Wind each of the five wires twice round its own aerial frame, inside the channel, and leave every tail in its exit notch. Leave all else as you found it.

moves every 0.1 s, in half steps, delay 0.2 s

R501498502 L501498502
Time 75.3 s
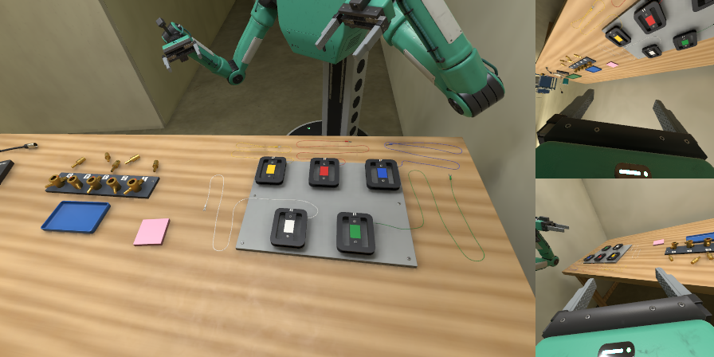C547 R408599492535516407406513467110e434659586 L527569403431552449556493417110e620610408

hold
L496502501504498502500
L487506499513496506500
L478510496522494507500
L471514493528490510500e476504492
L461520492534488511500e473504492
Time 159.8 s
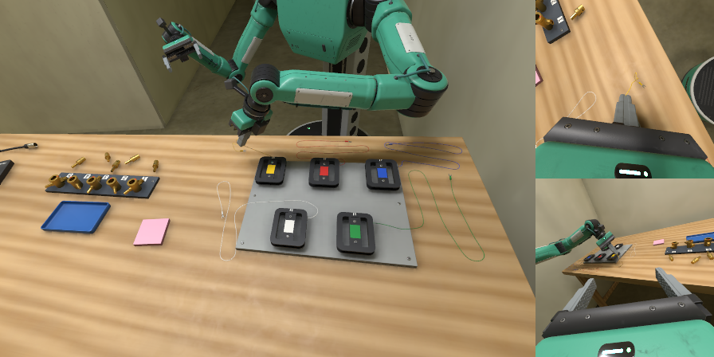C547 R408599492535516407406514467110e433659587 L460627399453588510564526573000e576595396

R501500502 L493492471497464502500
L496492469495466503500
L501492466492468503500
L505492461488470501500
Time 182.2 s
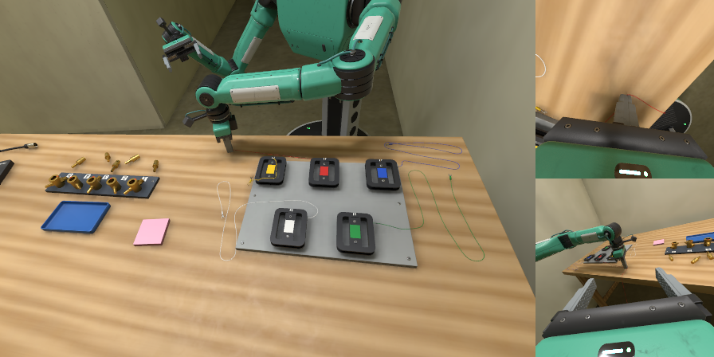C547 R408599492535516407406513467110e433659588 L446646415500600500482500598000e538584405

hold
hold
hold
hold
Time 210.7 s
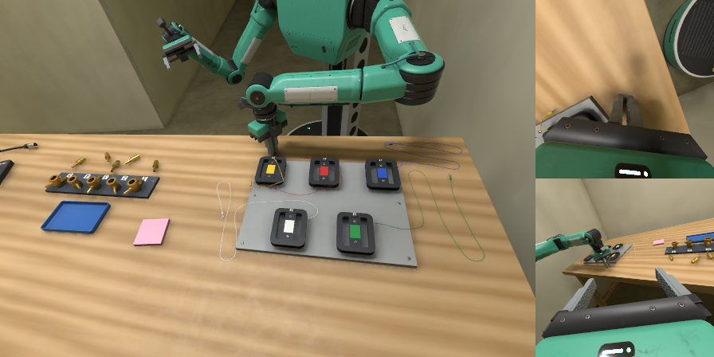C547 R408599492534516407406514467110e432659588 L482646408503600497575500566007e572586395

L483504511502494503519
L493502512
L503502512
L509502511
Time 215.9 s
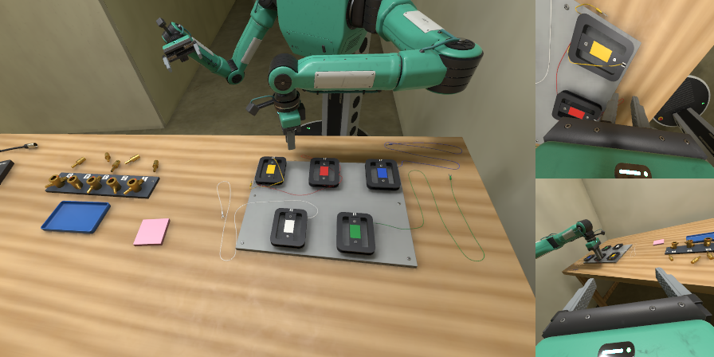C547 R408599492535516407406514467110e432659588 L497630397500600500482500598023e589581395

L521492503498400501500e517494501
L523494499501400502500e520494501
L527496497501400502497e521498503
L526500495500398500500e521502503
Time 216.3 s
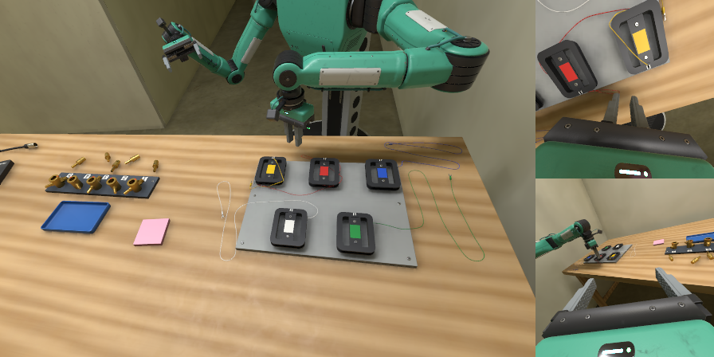C547 R408599492535516407406513467110e432659588 L500629398500600499419500559020e592581395

L524500493500398500500e518502502
L522502493500400500500e518502502
L517504493500402500500e516502502
L511504495500418500500e508502502
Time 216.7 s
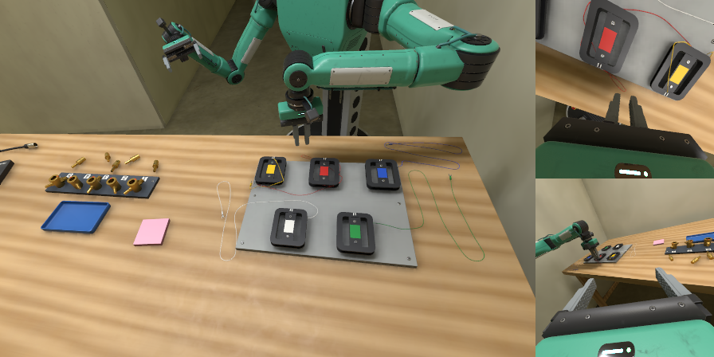C547 R408599492535516407406514467110e432659588 L505629396500600500401500485017e597581396

L505504497500438500500e504502499
L502502499498458501500
L500500500498476501500
L500498500500488500500
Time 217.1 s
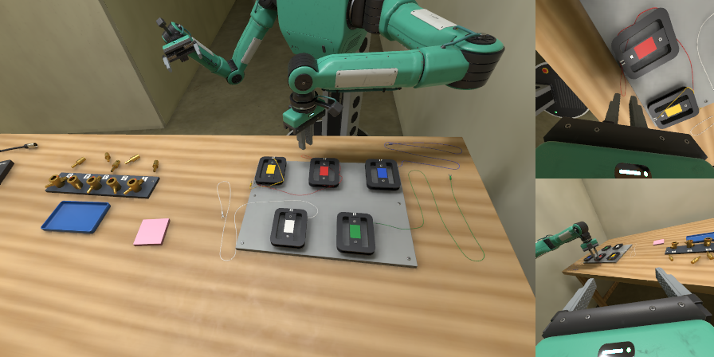C547 R408599492535516407406514467110e432659588 L507631395500600500425500434017e600581396

L501498502500494500500
hold
L501498502
hold
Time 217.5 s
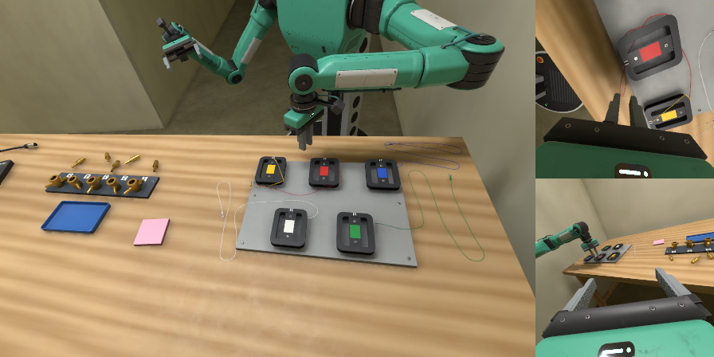C547 R408599492535516407406513467110e432659588 L507631395500600500431500427017e600581396

hold
L500506500492500491491
L500512500484498484500
L497514499482496481500
L499514498481496479500
L500512500479498480500
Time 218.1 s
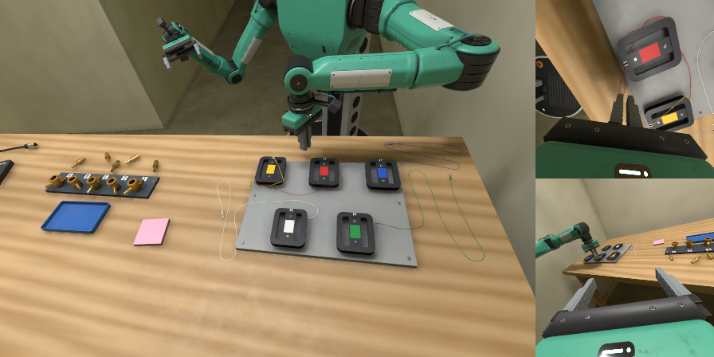C547 R408599492534516407406513467110e432659588 L507632395506600494432500427007e597581396

L500514500481498482500
L499520503484498484500
L499524503489498488500
L499520503493500493500
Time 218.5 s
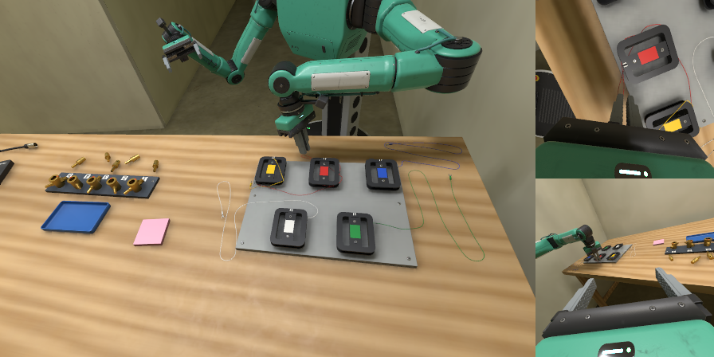C547 R408599492535516407406513467110e432659588 L507636394521596480433500425007e587581395

L499512503
L501504502499500498500
L501500502
hold
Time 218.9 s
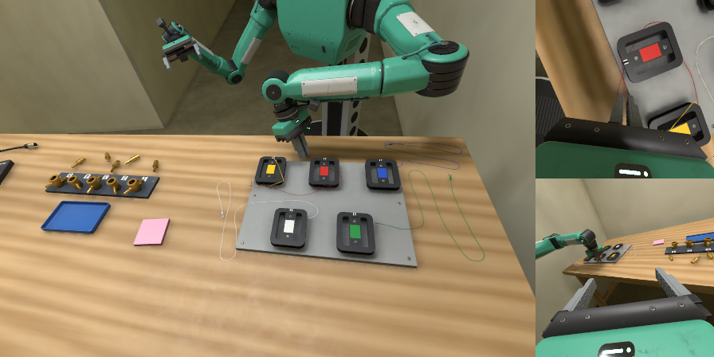C547 R408599492535516407406514467110e432659588 L506640394527593475434500425007e583582395

hold
L503502501
L504508502
L502510503
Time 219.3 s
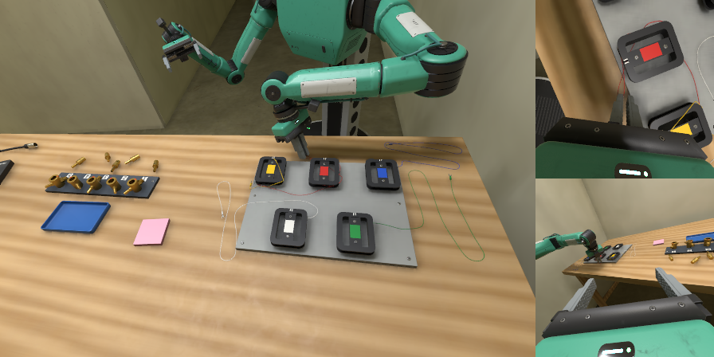C547 R408599492535516407406514467110e432659588 L506641395528593475434500425007e582582395

L499510503
L497508507502500503500
L495506511506500508500
L497506509511500512500
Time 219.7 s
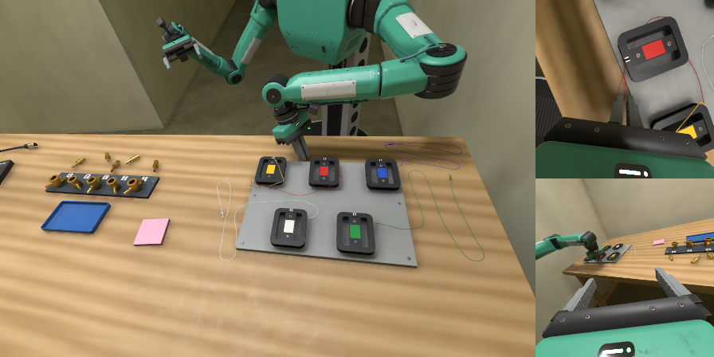C547 R408599492535516407406514467110e432659588 L506643395528593475434500425006e582583395

L497504507514500514500
L496502508516500516500
L497502509514500517500
L498502508514500517500
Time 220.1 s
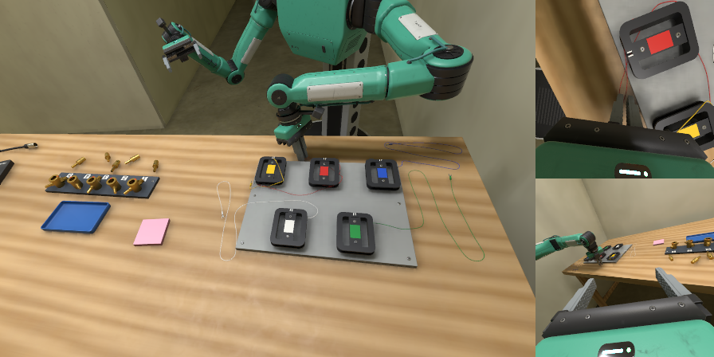C547 R408599492535516407406514467110e432659588 L505645396519597483434500425007e586584395

L499502506517500518500
L499502506517500518500
L499502506513500516500
L499504506508500509500
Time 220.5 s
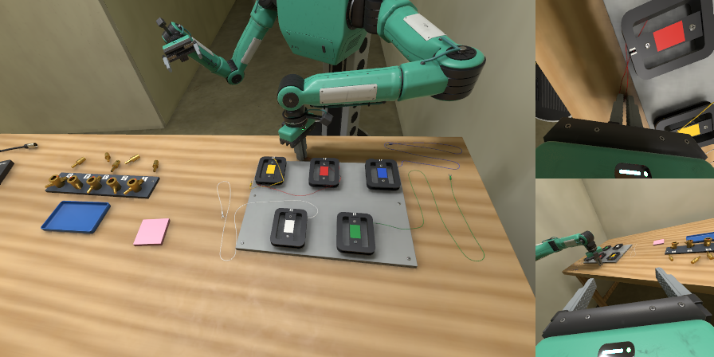C547 R408599492535516407406513467110e432659588 L505645398506600495434500425007e593586396

L499508503e500500500
L499508503e494496499
hold
hold
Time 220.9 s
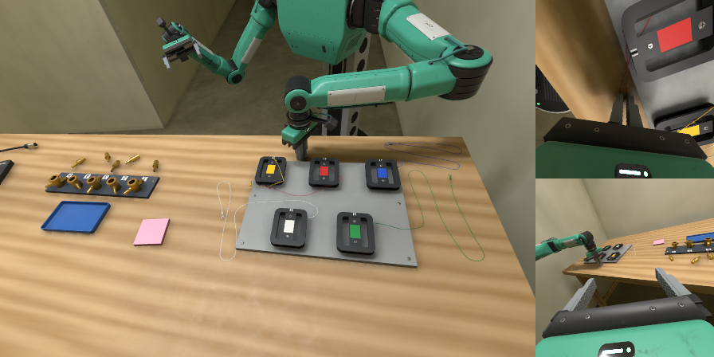C547 R408598492535516407406513467110e432659588 L504646398500600500434500425007e597587396

hold
L496506505
L492506510
L491508511
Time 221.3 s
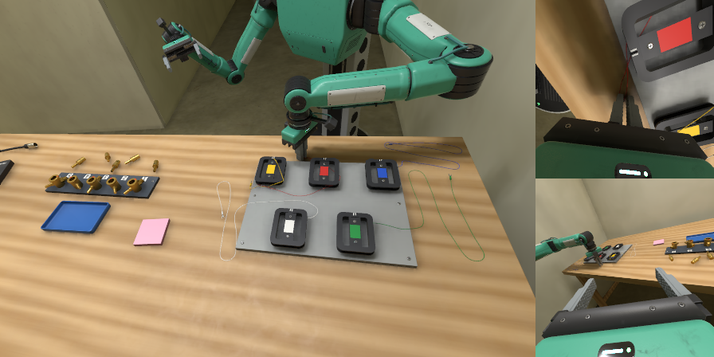C547 R408599492535516407406513467110e432659588 L504646398500600500434500425007e597586396

L491508511
L491508511
L491508511
hold
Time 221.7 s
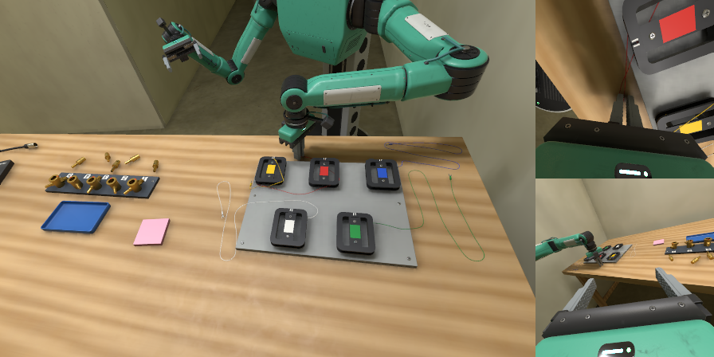C547 R408599492535516407406513467110e432659588 L502646400500600500434500425007e595586396

hold
hold
hold
L493508507
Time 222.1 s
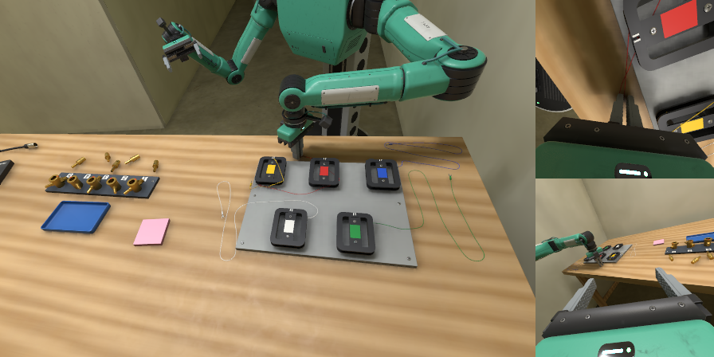C547 R408599492535516407406513467110e432659588 L501646400500600500434500425007e593586396

L489508512
L486508514
L486508514
L484508513
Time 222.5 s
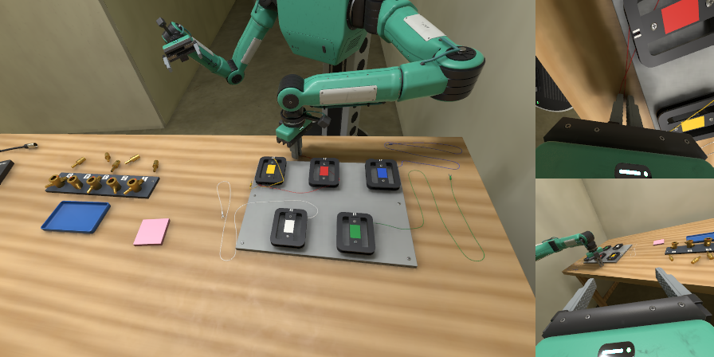C547 R408599492535516407406513467110e432659588 L500646401501600500434500425007e592587395

L486508514
L489508512
hold
L494508506
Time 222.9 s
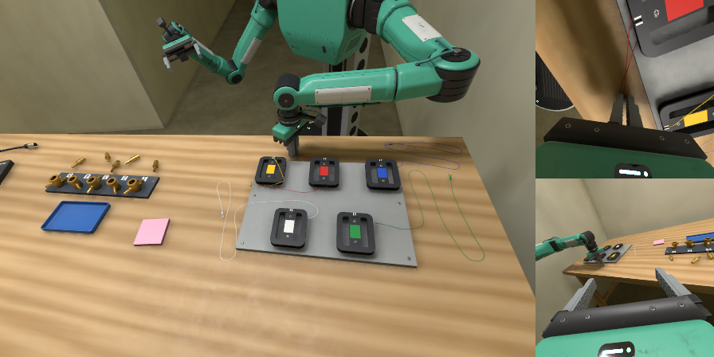C547 R408599492535516407406513467110e432659588 L498646403501600499434500425007e590587395

hold
hold
hold
hold
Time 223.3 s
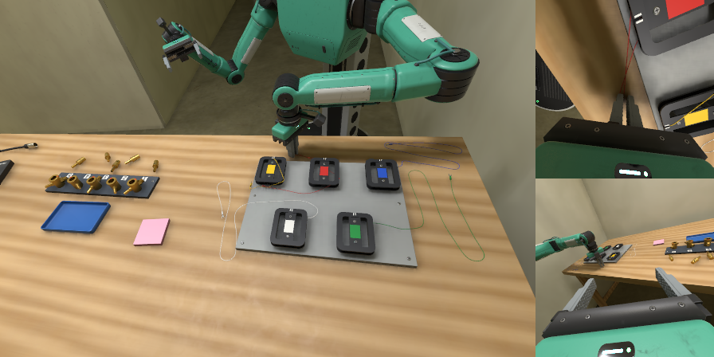C547 R408599492534516407406513467110e432659588 L498646403501600499434500425007e589587395

hold
hold
hold
hold
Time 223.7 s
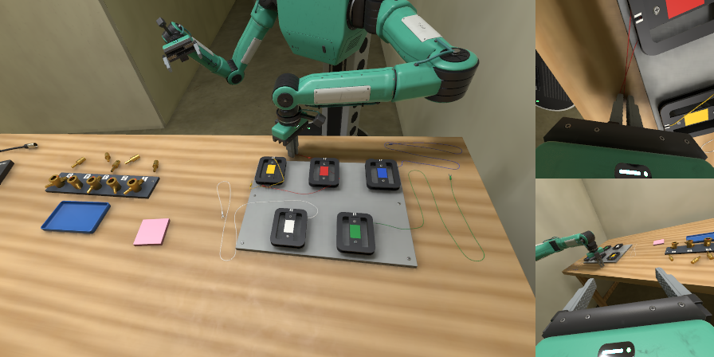C547 R408599492534516407406513467110e432659588 L498646403501600499434500425007e589587395

hold
hold
hold
hold
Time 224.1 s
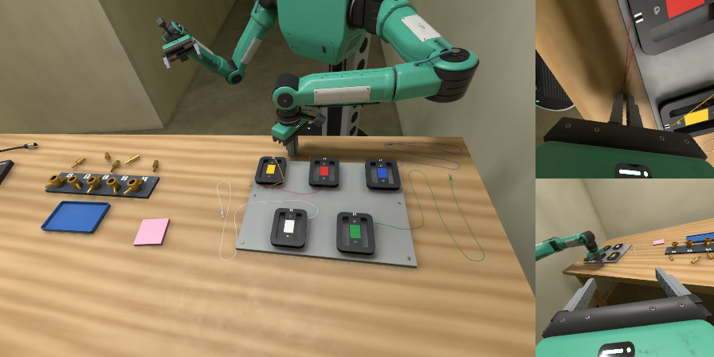C547 R408599492534516407406513467110e432659588 L498646403501600499434500425007e589587395

hold
hold
hold
hold
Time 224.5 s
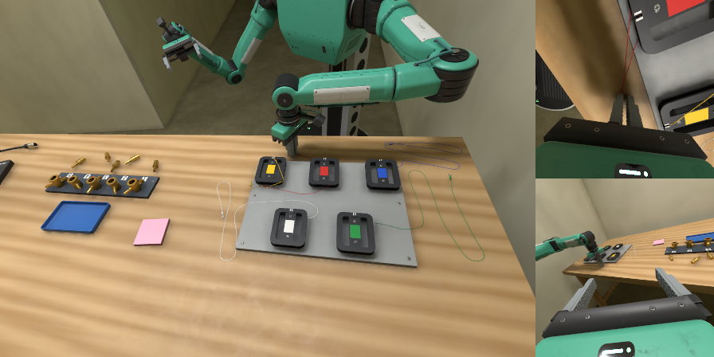C547 R408599492534516407406513467110e432659588 L498646403501600500434500425007e589587395

hold
hold
hold
hold
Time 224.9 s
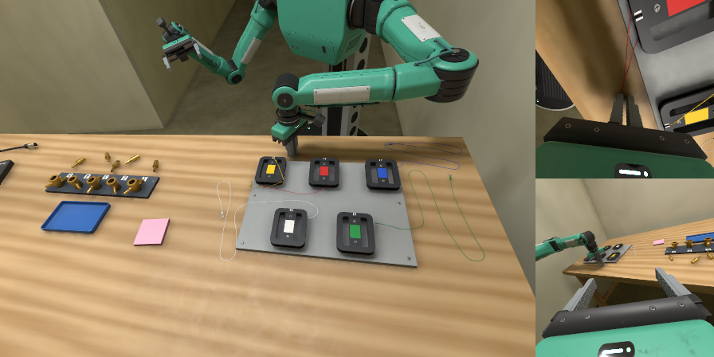C547 R408599492534516407406513467110e432659588 L498646403500600500434500425007e589587395

hold
hold
hold
hold
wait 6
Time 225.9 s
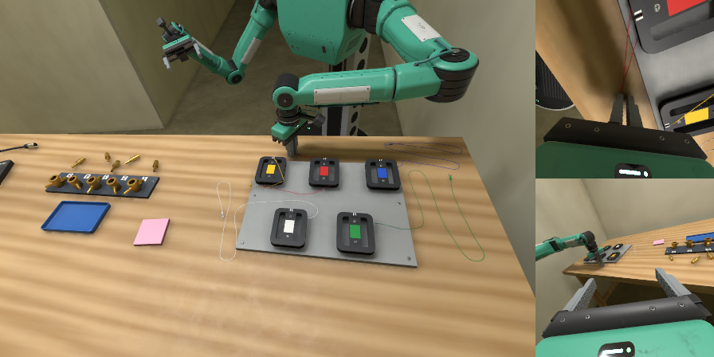C547 R408599492534516407406513467110e432659588 L497646403500600500434500425007e589587395

hold
hold
hold
hold
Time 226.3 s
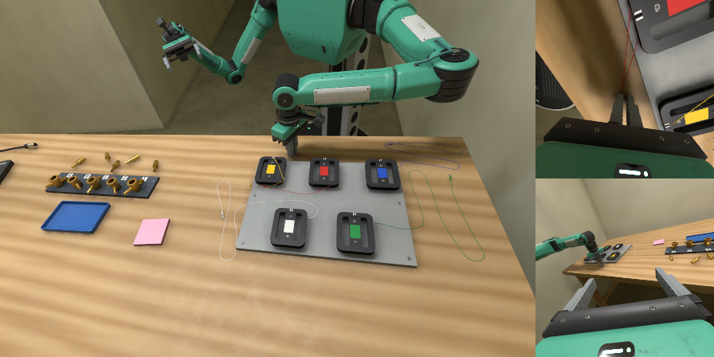C547 R408599492534516407406513467110e432659588 L497646403500600500434500425007e589587395

hold
hold
hold
hold
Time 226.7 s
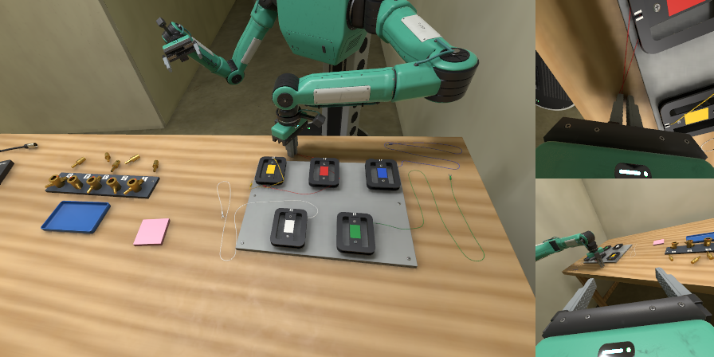C547 R408599492534516407406513467110e432659588 L497646403500600500434500425007e589587395

hold
hold
L501482504
L501454504
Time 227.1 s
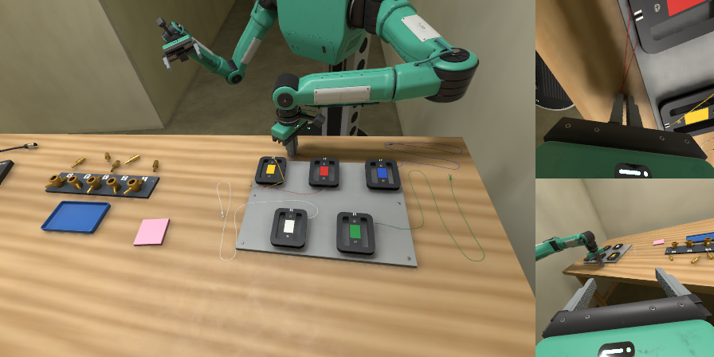C547 R408599492534516407406513467110e432659588 L497646403500600500434500425007e589587395

L499436503
L501438502
L501462502
R501500502
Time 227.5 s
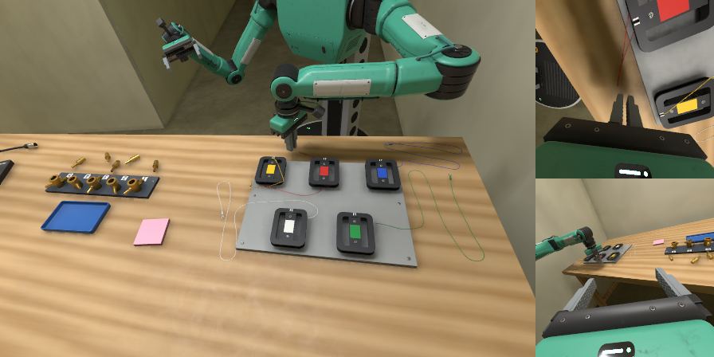C547 R408599492535516407406514467110e432659588 L497637403500600500434500425007e589584395

hold
hold
L502478460486478512503
L502462417473456521504
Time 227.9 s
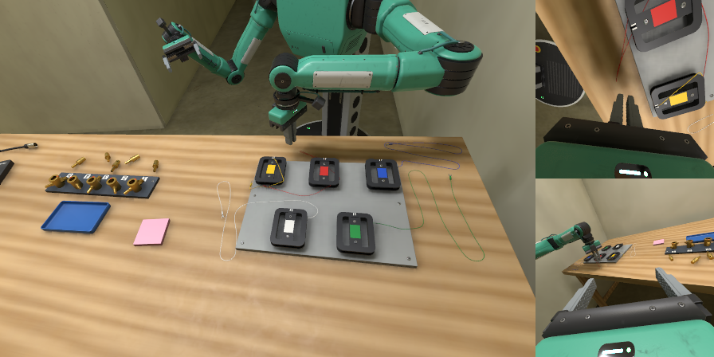C547 R408599492535516407406514467110e432659588 L497633403500600500434500425007e589582395

L503468400481456518500
L501484393492464510500
L500498392499468506500e494498499
L500504396502468506500e492500498
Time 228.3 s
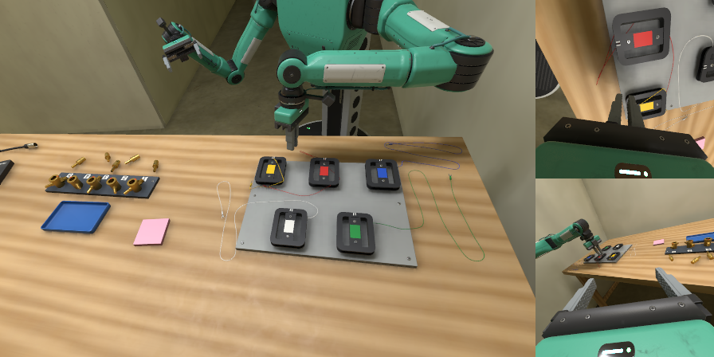C547 R408599492535516407406513467110e432659588 L498627389492599486455484412011e594581396

L503508414502472506500e489502498
L504510437501474504503
L501508461499478503500
L498508479499484503500
